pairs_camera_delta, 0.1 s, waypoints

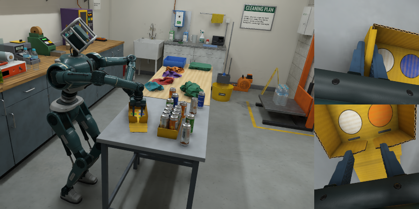R -142 72 1784, -7 92 38, 100 4 9, 45. L -124 10 2043, 57 73 37, 9 39 -91, 9. Base. Camera 1659, 7 -92 -39

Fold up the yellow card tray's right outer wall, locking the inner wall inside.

R: position x=+3 y=+1 z=+1 rotation rx=+0.2 ry=-0.1 rz=+0.1 | L: position x=+0 y=+2 z=+2 rotation rx=+0.3 ry=-0.6 rz=+1.4 grip=+11 | base forward=+0 left=+0 turn_left=+0.0
